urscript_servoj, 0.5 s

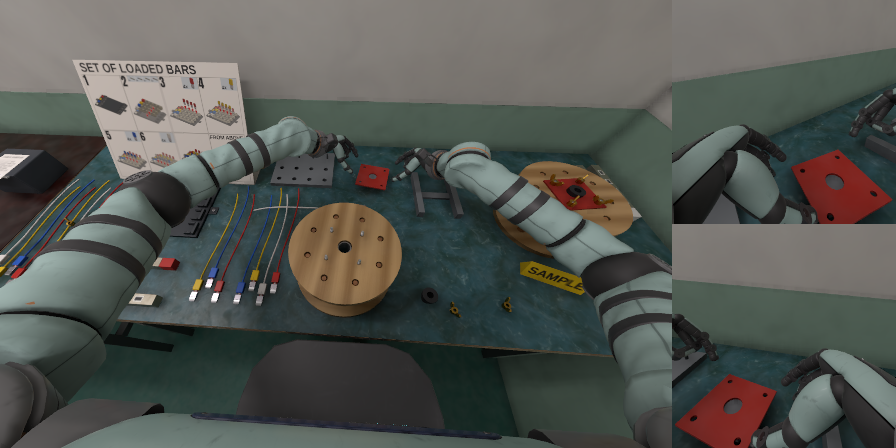R joints 51 49 -42 94 60 -53 91, 618 -139 62, 14 63 -76, 98 -21 0, 37, tips 12 5 105, 13 73 106, 5 37 62. L joints 74 32 -63 64 95 -39 49, 645 -16 62, -14 -63 -76, -98 22 0, 38, tips 13 -5 104, 13 -74 105, 5 -37 63. Torso joints 236. Base. Head 3 49. Camera 140 3 498, 55 3 -83, 5 -100 -1
servoj([0.8865, 0.8525, -0.7324, 1.6423, 1.0480, -0.9300, 1.5917]) # right
rq_move(137) # right
set_thumb([0.012, 0.005, 0.105]) # right
set_index([0.013, 0.073, 0.106]) # right
set_middle([0.005, 0.037, 0.062]) # right
servoj([1.2949, 0.5554, -1.1020, 1.1141, 1.6648, -0.6849, 0.8552]) # left
rq_move(135) # left
set_thumb([0.013, -0.005, 0.104]) # left
set_index([0.013, -0.074, 0.105]) # left
set_middle([0.005, -0.037, 0.063]) # left
set_torso([0.236])
set_base([0.000, 0.000, 0.0000])
set_head([0.0518, 0.8482])

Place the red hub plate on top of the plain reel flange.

servoj([0.8594, 0.8181, -0.7477, 1.5984, 1.0052, -0.8895, 1.5635]) # right
rq_move(136) # right
servoj([1.2576, 0.5201, -1.1056, 1.0730, 1.6324, -0.6352, 0.8137]) # left
set_thumb([0.012, -0.005, 0.104]) # left
set_base([0.000, 0.000, -0.0003])
